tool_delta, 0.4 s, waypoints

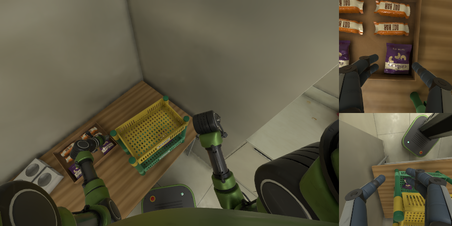R 175 703 295, 0 100 0, -67 0 -74, 44, tips 0 -31 146, 12 30 146, -12 30 147. L -429 929 322, -25 94 24, 70 0 72, 73, tips 0 45 146, 12 -45 147, -12 -45 147. Base. Camera 1021, 0 86 51, 100 0 0

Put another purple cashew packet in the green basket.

R499500500500500500501t500499500i500500500m500500500 L486500562500500499501t500499500i500500500m500500500 B500500500
